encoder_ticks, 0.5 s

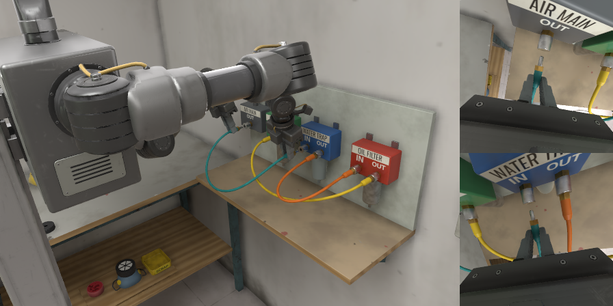R joints 90 4 -111 69 -56 -3 -25, 652 -29 177, 28 16 -95, 4 -99 -15, 14. L joints 36 -9 22 88 -32 -108 -164, 639 263 176, 29 -10 -95, 4 -99 12, 14. Torso joints 945. Camera -71 -828 720, 48 76 -44, 82 -56 -7
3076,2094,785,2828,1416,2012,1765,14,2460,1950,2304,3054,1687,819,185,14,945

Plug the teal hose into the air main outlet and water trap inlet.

3071,2061,771,2729,1426,2054,1717,0,2491,1975,2284,2980,1692,859,203,0,945
